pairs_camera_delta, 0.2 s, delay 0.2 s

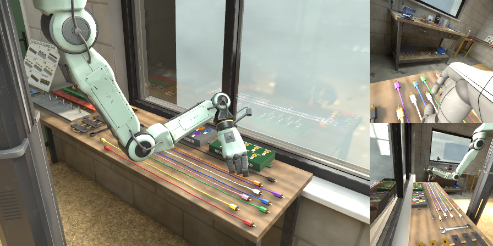R 211 175 1166, 29 89 36, -1 38 -92, 14, tips 22 32 129, 23 78 131, 8 52 89, -13 48 80. Base. Camera 742, 0 -90 -44

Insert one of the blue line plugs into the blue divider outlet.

position x=+35 y=+58 z=-33 rotation rx=-1.9 ry=+21.9 rz=+8.6 grip=-6 thumb thumb_x=+0 thumb_y=+3 thumb_z=-2 index index_x=+0 index_y=-4 index_z=-1 middle middle_x=+0 middle_y=+0 middle_z=+0 ring ring_x=+0 ring_y=+0 ring_z=-1 | base forward=+0 left=+0 turn_left=+0.0
